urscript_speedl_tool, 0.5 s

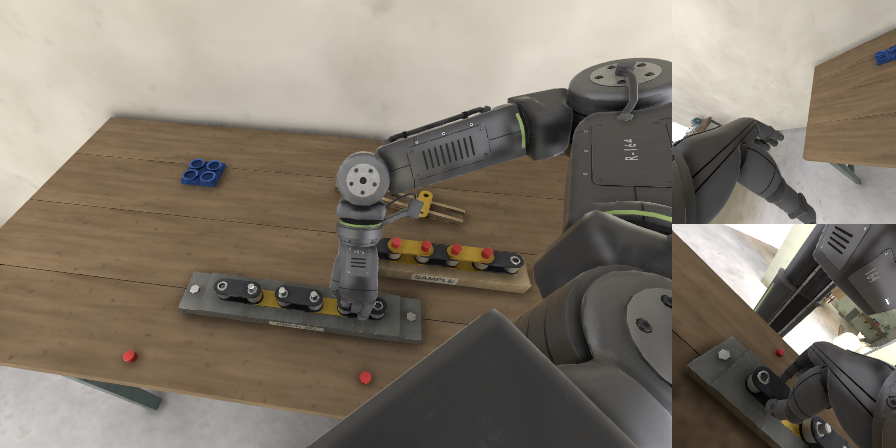R 41 472 219, 0 100 0, -8 0 -100, 15, tips 13 20 105, 12 57 106, 5 38 53, -8 36 47, -18 35 42. L -566 223 62, 0 100 0, 54 0 -84, 81, tips 13 10 103, 18 -89 104, 3 -90 105, -11 -90 102, -24 -88 86. Base. Head -33 51. Camera 525, 0 78 62, 100 0 0

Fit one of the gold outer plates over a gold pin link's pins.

speedl(in_tool([0.001, -0.001, -0.028, 0.00, 0.00, 0.01]), a=5) # right
rq_move(175) # right
set_thumb([-0.004, -0.015, 0.000]) # right
set_index([0.000, 0.019, 0.000]) # right
set_middle([0.000, -0.001, 0.009]) # right
set_ring([0.000, -0.004, 0.005]) # right
set_little([-0.001, -0.002, 0.006]) # right
speedl(in_tool([0.000, 0.000, 0.000, 0.00, 0.00, 0.00]), a=5) # left
rq_move(0) # left
set_thumb([0.000, 0.000, 0.000]) # left
set_index([0.000, 0.000, 0.000]) # left
set_middle([0.000, 0.000, 0.000]) # left
set_ring([0.000, 0.000, 0.000]) # left
set_little([0.000, 0.000, 0.000]) # left
set_base([0.000, 0.000, 0.000])
set_head([0.00, 0.00])
